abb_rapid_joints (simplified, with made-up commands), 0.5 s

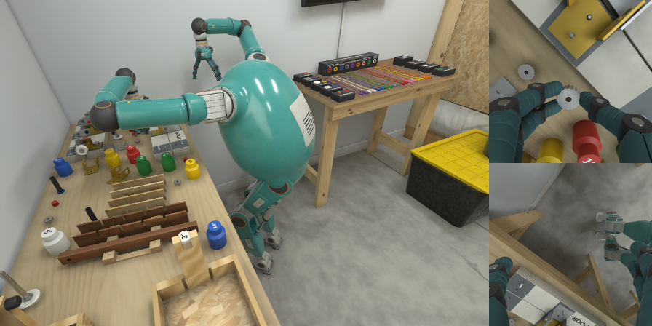R joints 132 85 -72 127 -57 97 75, 356 -200 1062, 1 0 -100, -100 1 -1, 126, tips 0 -75 146, 12 74 147, -12 74 147. L joints 102 74 -61 113 -81 96 -118, 466 213 943, 1 0 -100, -100 3 -1, 16, tips 0 17 145, 12 -16 146, -12 -17 146. Torso joints 402. Base. Camera -387 948 1443, 36 -73 -57, -92 -40 -7
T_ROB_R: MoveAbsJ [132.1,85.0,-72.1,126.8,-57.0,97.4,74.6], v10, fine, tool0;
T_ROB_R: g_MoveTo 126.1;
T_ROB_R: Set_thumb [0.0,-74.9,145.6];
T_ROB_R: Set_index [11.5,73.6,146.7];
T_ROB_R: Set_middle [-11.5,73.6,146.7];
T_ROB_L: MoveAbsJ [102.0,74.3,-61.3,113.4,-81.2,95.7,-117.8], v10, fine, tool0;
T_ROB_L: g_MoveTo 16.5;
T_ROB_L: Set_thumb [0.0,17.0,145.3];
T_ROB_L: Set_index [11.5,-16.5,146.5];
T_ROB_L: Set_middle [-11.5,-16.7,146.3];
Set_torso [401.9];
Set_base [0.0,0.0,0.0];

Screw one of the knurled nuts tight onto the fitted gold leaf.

T_ROB_R: MoveAbsJ [132.1,85.0,-72.2,126.8,-57.0,97.3,74.6], v10, fine, tool0;
T_ROB_L: MoveAbsJ [106.8,68.9,-61.9,111.8,-79.5,98.0,-75.9], v100, fine, tool0;
T_ROB_L: g_MoveTo 1.9;
T_ROB_L: Set_thumb [0.0,8.1,141.8];
T_ROB_L: Set_index [11.5,-8.9,144.1];
T_ROB_L: Set_middle [-11.5,-9.1,144.3];
Set_base [0.0,-0.3,0.0];
